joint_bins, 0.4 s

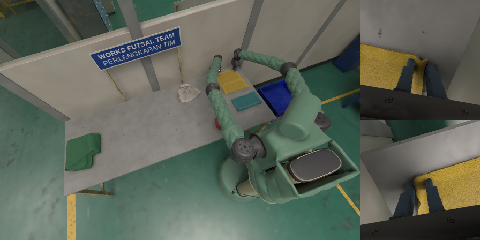R joints 83 28 -97 54 93 -81 -63, 1009 -291 814, -9 0 -100, -100 3 9, 21. L joints 84 -2 -106 34 102 -80 -56, 1017 -72 814, -8 0 -100, 100 -2 -8, 21. Torso joints 661. Base. Camera -75 601 2160, 46 -7 -88, -33 -94 -9

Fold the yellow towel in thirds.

128 131 128 135 125 131 132 12 129 133 128 140 126 132 134 12 128 128 128 128
